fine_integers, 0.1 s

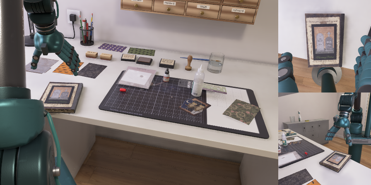R 253 548 145, 18 23 -96, 87 -50 4, 126, tips 0 -76 145, 35 74 147, 12 74 147, -12 74 146, -35 74 147. Camera 20 -313 536, 50 71 -49, 84 -54 6
25261,54828,14525,-25898,-15126,-4170,12610,0,-7614,14454,3455,7404,14657,1152,7404,14658,-1151,7385,14633,-3454,7385,14689

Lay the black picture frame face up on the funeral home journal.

done
